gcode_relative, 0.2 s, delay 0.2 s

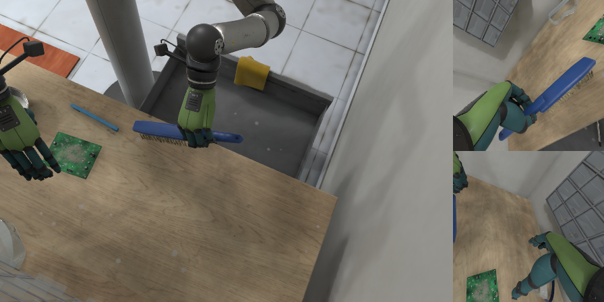R 588 -80 1125, 0 0 -100, 91 41 0, 96, tips 15 -12 123, 21 106 124, 4 106 125, -13 107 122, -28 104 102. L 551 242 1046, 13 22 -97, -88 48 -1, 15, tips 16 -31 124, 19 -63 126, 4 -61 124, -12 -60 121, -27 -58 109. Camera 905 225 1872, -34 8 -93, 10 99 5

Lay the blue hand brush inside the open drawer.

T2 G91 G1 X-32.2 Y30.1 Z-6.9 A0.0 B0.3 C-2.8 S0.4
T2 M100 (thumb) -1.5 0.2 0.1
